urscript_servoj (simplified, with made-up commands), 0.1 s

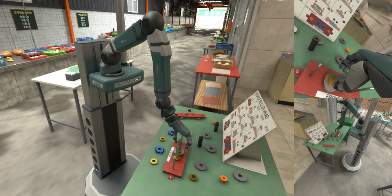R joints -4 53 121 -31 0, 540 52 81, 0 0 -100, 100 8 0, 38, tips 15 20 124, 24 74 125, 6 73 125. Torso joints 782. Base. Camera 855 -537 652, -62 65 -44, 72 69 1
servoj([-0.0770, 0.9308, 2.1068, -0.5448, 0.0014])
rq_move(153)
set_thumb([0.015, 0.020, 0.124])
set_index([0.024, 0.074, 0.125])
set_middle([0.006, 0.073, 0.125])
set_torso([0.782])
set_base([0.000, 0.000, 0.0000])

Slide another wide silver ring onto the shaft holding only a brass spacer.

servoj([-0.1229, 0.9006, 2.0475, -0.4549, 0.0031])
rq_move(88)
set_thumb([0.015, 0.007, 0.124])
set_index([0.024, 0.085, 0.125])
set_middle([0.006, 0.086, 0.125])
